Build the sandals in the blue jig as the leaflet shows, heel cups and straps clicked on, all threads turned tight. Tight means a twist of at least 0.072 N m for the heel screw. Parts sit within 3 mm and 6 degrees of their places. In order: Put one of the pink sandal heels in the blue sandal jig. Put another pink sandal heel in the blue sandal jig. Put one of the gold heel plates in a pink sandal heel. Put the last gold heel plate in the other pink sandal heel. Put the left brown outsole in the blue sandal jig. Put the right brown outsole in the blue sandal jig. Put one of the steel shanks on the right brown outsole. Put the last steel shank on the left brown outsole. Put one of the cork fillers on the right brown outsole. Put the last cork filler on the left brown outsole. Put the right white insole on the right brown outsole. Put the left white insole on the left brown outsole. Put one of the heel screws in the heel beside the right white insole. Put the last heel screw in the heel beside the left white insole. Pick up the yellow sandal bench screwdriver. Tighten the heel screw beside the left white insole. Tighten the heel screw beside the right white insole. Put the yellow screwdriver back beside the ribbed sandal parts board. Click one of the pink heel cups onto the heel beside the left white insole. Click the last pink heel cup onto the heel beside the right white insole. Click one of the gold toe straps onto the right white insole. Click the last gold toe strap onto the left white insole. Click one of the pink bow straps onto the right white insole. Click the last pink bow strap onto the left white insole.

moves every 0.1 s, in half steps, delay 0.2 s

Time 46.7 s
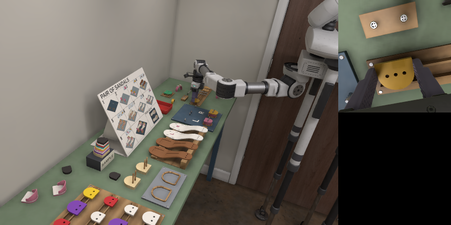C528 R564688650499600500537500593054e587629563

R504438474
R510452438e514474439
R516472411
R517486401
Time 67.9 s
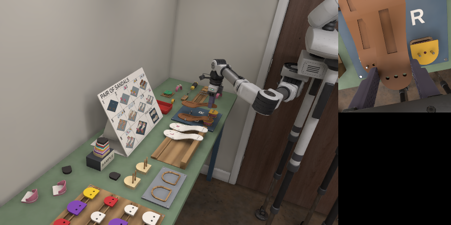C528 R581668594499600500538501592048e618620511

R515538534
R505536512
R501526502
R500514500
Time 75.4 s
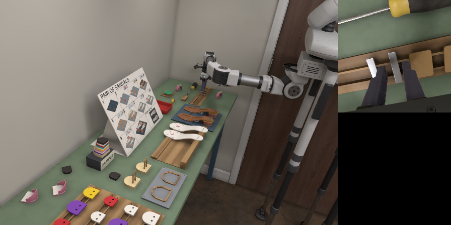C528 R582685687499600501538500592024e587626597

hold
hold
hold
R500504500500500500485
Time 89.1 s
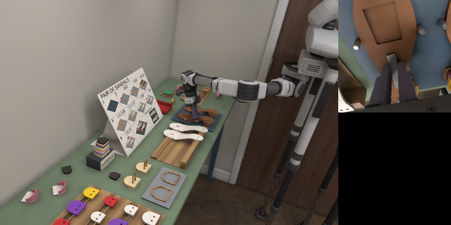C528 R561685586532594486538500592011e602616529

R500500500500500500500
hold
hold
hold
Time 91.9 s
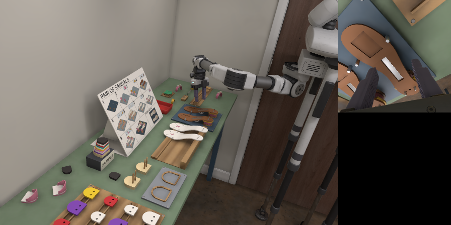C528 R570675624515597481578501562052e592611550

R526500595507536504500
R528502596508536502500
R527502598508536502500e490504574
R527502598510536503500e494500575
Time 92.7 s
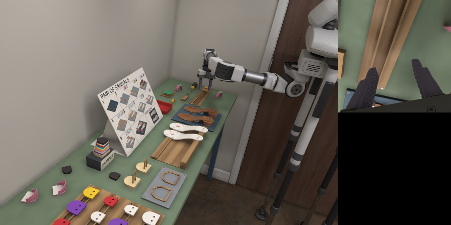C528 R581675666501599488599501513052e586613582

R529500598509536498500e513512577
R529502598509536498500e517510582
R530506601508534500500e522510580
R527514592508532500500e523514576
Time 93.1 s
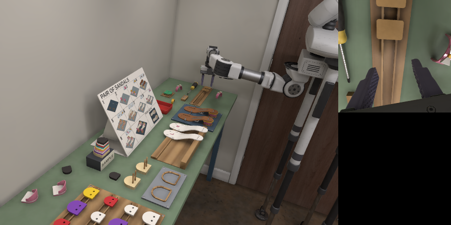C528 R587675687499600494599500487052e588615599

R523524578509532498500e521522563
R514528552506524500500e515518540
R507528525
R503518509502502501500
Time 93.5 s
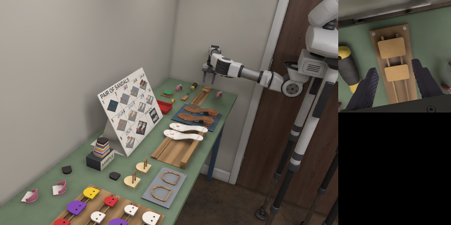C528 R593679706499600499593501463052e593618615

R501508502
R500504500
hold
hold
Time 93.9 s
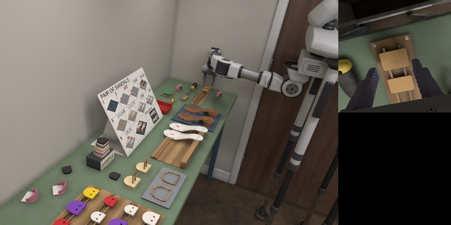C528 R593682708499600500592501461052e594620618

R500500500500500500504
R500506500
R502514501
R503522503500498500500
R503524505
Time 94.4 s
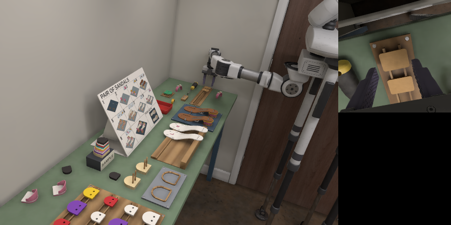C528 R593683708499600500592501461052e594621618

R501520504
R499514502
R500508500
hold
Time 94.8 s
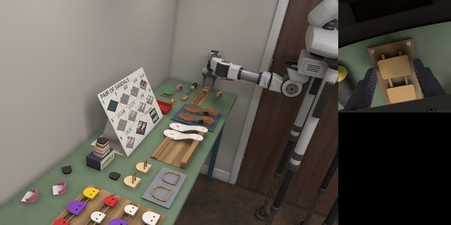C528 R594688709499600500592501462056e594623619

hold
hold
R500500500500500500487
hold
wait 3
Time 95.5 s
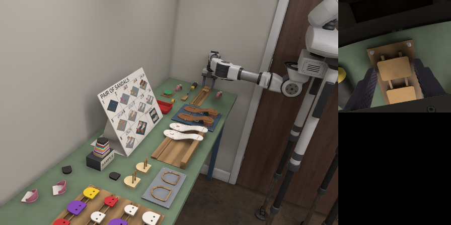C528 R594688709499600500592501462055e594624619

hold
R500494500
R500482500500500500497
R497462495
R495440488e495462488
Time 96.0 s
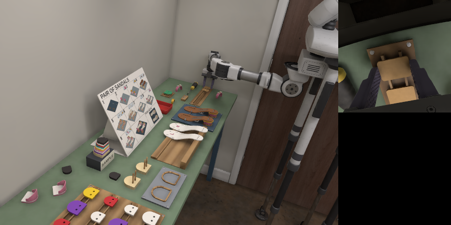C528 R594688709499600500592501462045e594624619

R485440466
R472458433
R461480407
R459494398e472492398
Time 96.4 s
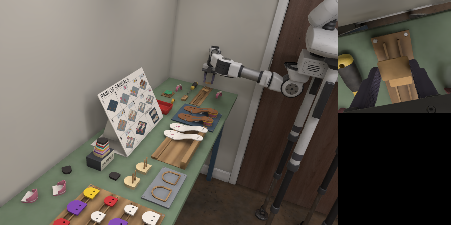C528 R592677705498600500592502462045e593618615

R459498400499500498500e479494402
R459500400e486496402
R459500400e491502399
R459500398e497498399
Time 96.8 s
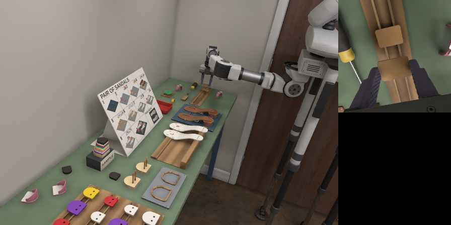C528 R583675682499600500592501462045e586616590

R459500398e503500401
R459502398e508500402
R457500399501500498500e513498408
R457500399e518498413
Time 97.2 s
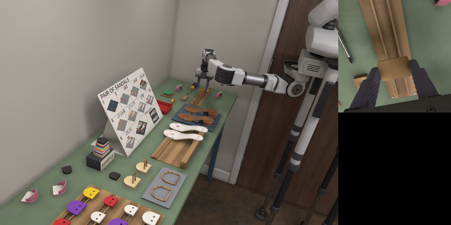C528 R575675663499600500592501462045e586616574

R459498400e521500415
R459500400e524504420
R459502400e527504424
R459510400e530506428
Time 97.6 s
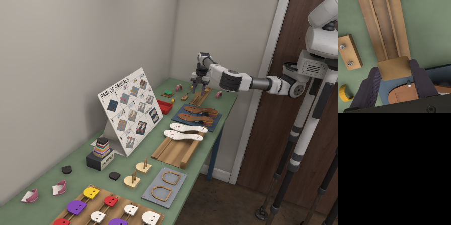C528 R567675641499600501592501462045e590616554

R468520417e525512445
R480538448e517520463
R492544477e506520487
R498536493e501516498
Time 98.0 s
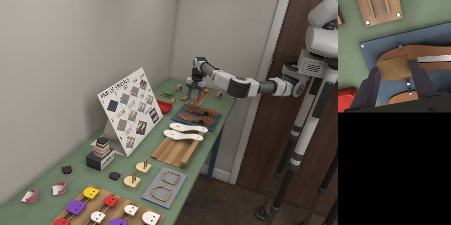C528 R558677621499600501593501462045e596618539

R500522500e501510498
R500512500
hold
hold
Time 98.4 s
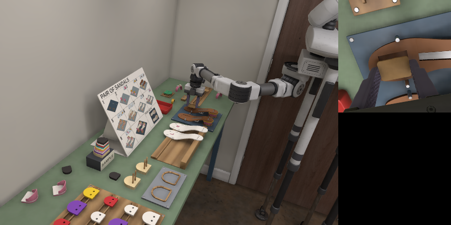C528 R557684618499600500593501462045e597622537

hold
R499502502
R501506502500502500500
R501510502
R502512501
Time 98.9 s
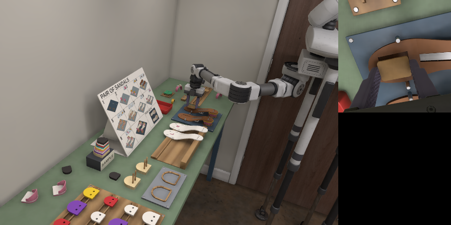C528 R557685618499600500592501462045e597622537

R502512501
R500512500
R500512500
R500508500
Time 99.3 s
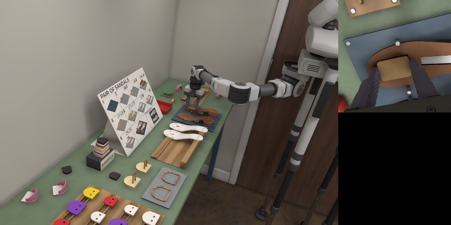C528 R558688618499600500592501461045e596623537

hold
R500500500
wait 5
R501500498499500502500
hold
hold
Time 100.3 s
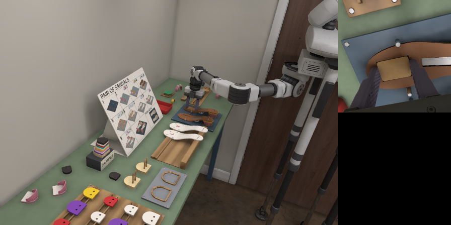C528 R558689618499600500592501461045e596624537

hold
R501500498500498500500
hold
hold
hold
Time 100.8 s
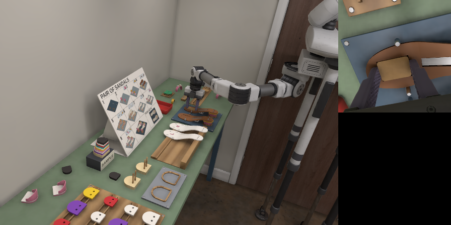C528 R558689618498600500593502462045e597624537

R500500500500500500509
hold
hold
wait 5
R502498499
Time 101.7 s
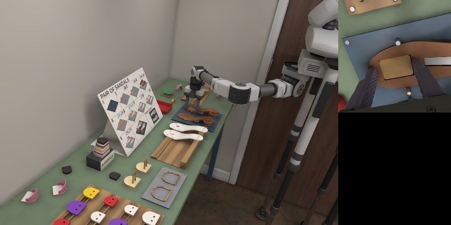C528 R557688618498600500593502462054e597624537

R502490499
R502476501
R500462500
R498460499
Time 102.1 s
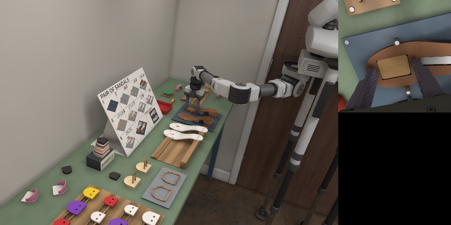C528 R558687618498600500593502462054e597623537

R498468499
R500482500
hold
hold
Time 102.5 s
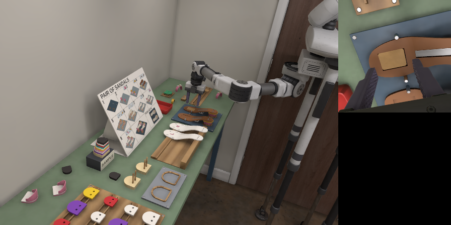C528 R558680618498600500593502462054e597620537

R500500500
hold
R499494502500500500490
R499484502
R503480509500492500500e499482504
R510482524500478500500
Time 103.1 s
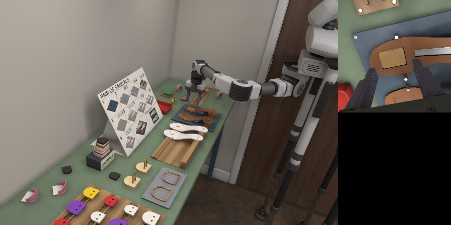C528 R558679618498600500593502462054e597620537

R518488545500468500500
R524494566500466500500
R526496573500466500500e478492552
R525498570502466501500
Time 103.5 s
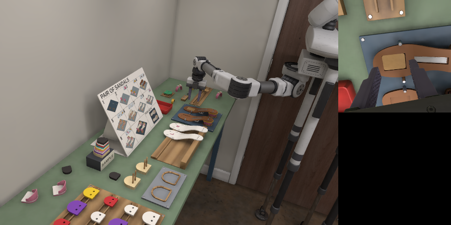C528 R560675623498600500597502475044e595617540

R525498564502464501500
R525500564500464500500
R525500564500464500500
R525500564500464500500e485492556
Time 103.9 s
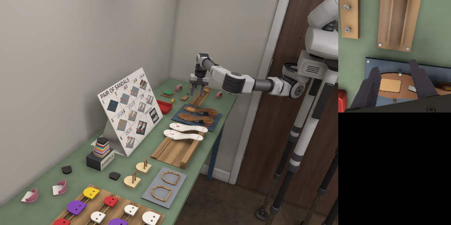C528 R565674638498600501600502501044e591616551

R523500563500464500500e488490555
R523500563502464501500e489496557
R525502564502464501500e492500556
R525500564500464500500e494500557
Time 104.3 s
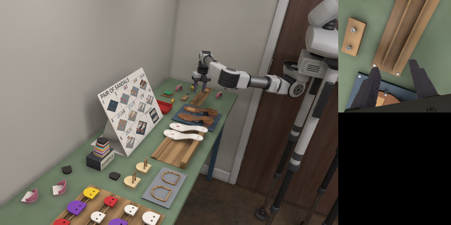C528 R570674651499600500596501527044e588615563

R525500564500462500500e496498563
R524500566502462501500e497498558
R522498565502464501500e499500558
R523498563500464500500e502498563
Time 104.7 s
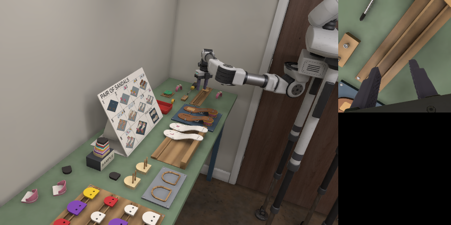C528 R575674665499600500585501552044e586615576

R525502564500464500500e505496560
R524500566501464502500
R525502564501464502500
R525506564500464500500
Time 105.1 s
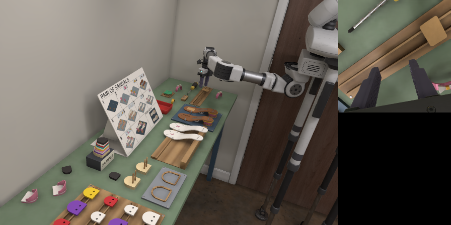C528 R580674679499600501568500573044e587614589

R521516556500468500500
R517524547502472501500
R512526531502478501500
R507524517e504506514
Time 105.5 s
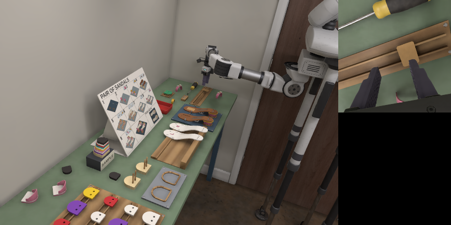C528 R585676692499600500547500588044e589616602

R502518507
R501510502
R500504500
R500502500
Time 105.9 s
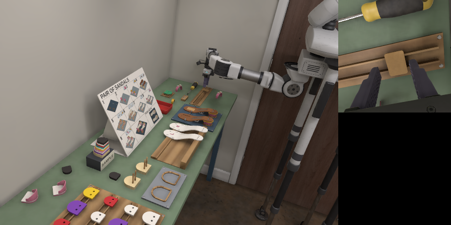C528 R587681697499600501539500592044e590618607

hold
hold
R502510501
R502520501498500499500
R502528501
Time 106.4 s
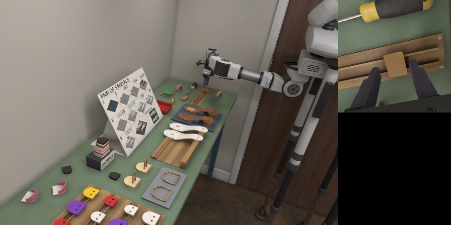C528 R587681697499600501539499592044e590618607

R500528500
R501524498
R501518498
hold
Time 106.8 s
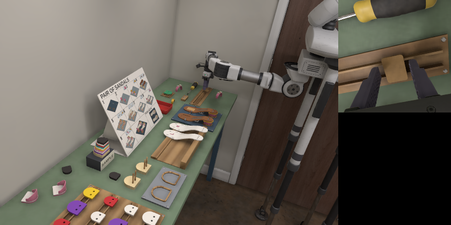C528 R587686697499600500539500592044e590621608

hold
R500504500500500500487
hold
hold
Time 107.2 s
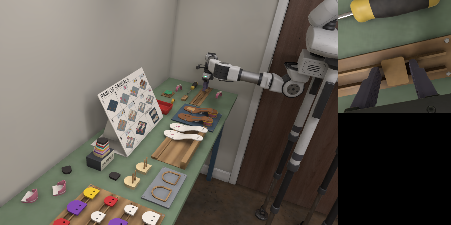C528 R587688697499600501539500592044e590622607

hold
hold
hold
R498500499
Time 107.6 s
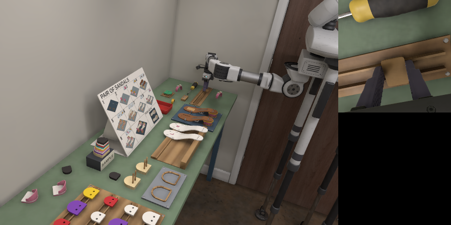C528 R588688697499600501539499592034e590622607

R498490499498500501497
R497474497
R497450491e498466491
R492434479
R478444448
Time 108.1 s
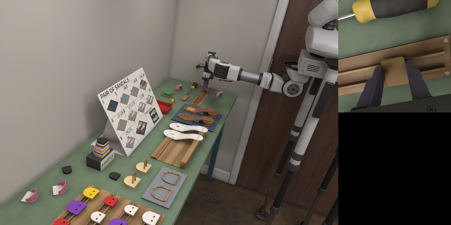C528 R587686697499600500539500592033e590621607

R464470416e483482418
R459488400501498498500e484488399
R460494396e489494397
R458498396e495498398
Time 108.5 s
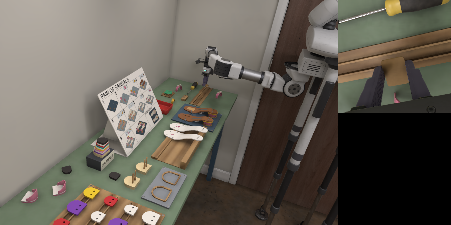C528 R583676686498600500539501592033e588615597

R458500398e501496404
R458502398e507496408
R458500396
R458500396
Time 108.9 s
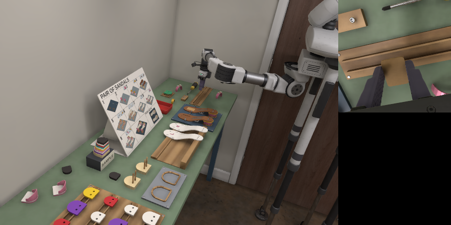C528 R574675664499600501538500592033e586614575

R459500398e519504414
R459500398e525498416
R458500398e528500421
R458500396e531500426
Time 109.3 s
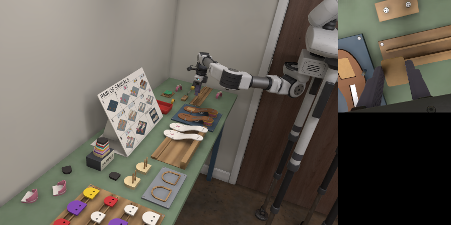C528 R566675642498600500538500592033e590614555

R458500398e534498427
R459500398500500500500e534500435
R458500398e535504439
R459504398e536508442
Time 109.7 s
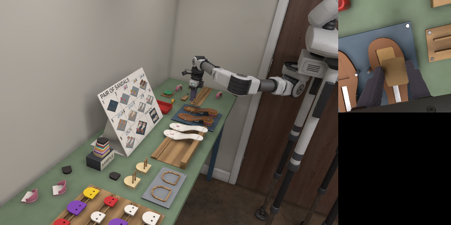C528 R557675620498600500538500592033e596614539

R462512403e530506455
R473530429
R485544460500500500500
R492542485
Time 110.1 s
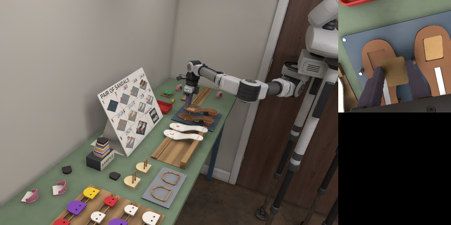C528 R548676598498600500538500592033e604615527

R497530495
R500516500
R500508500
hold
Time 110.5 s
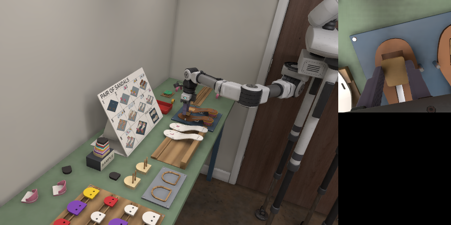C528 R546684593498600501538500592033e605620525

hold
hold
R499502502
R499506502501500498500
R499510502
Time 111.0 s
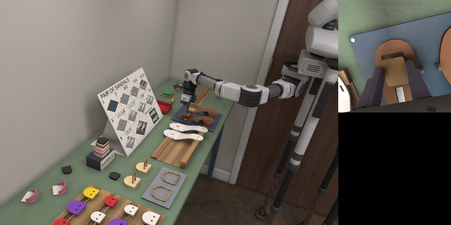C528 R546685593498600500538500592033e605620525

R500512500
R500512500
R500512500
R500512500
